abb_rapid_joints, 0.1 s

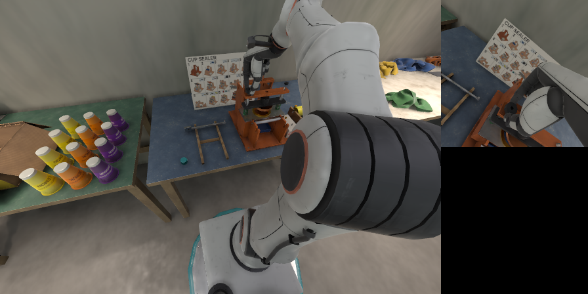R joints 25 -7 95 1 70 -52, 561 -140 265, 2 2 -100, 100 4 2, 12, tips 21 44 176, 22 90 178, 10 64 89, -15 61 80, -31 60 73. Torso joints 265. Base. Head -15 50. Camera 15 136 587, 62 -17 -77, -26 -97 0
MoveAbsJ [25.3,-7.2,95.4,1.4,69.7,-52.1], vmax, fine, tool0;
g_MoveTo 12.0;
Set_thumb [21.1,43.8,176.3];
Set_index [22.0,89.8,178.3];
Set_middle [9.6,64.4,88.8];
Set_ring [-14.7,60.8,79.9];
Set_little [-31.3,59.6,72.6];
Set_torso [265.1];
Set_base [0.0,0.0,0.0];
Set_head [-15.0,50.1];

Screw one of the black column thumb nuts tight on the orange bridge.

MoveAbsJ [19.7,-10.4,98.4,-12.5,63.6,-23.3], vmax, fine, tool0;
g_MoveTo 0.0;
Set_thumb [23.8,55.9,173.4];
Set_index [23.1,78.1,174.9];
Set_middle [9.5,64.5,88.9];
Set_ring [-14.8,60.4,80.3];
Set_little [-30.5,59.0,73.1];
Set_base [0.2,0.1,0.0];
Set_head [-14.9,50.0];
